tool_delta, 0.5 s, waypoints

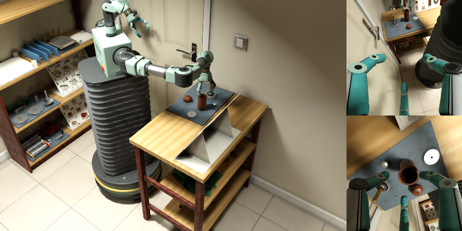R 170 1221 1728, 1 100 0, -99 1 11, 74, tips 0 -45 147, 39 22 146, -39 22 147. L -247 1052 2221, 53 64 -55, -50 -29 -82, 90, tips 0 53 147, 46 -26 147, -46 -26 147. Base. Camera 2183, -1 63 77, 100 2 0

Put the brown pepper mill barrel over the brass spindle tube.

R514505501499500500501t500500500i500500500m500500500 L500499500500500500501t500500499i500500500m500500500 B500500500
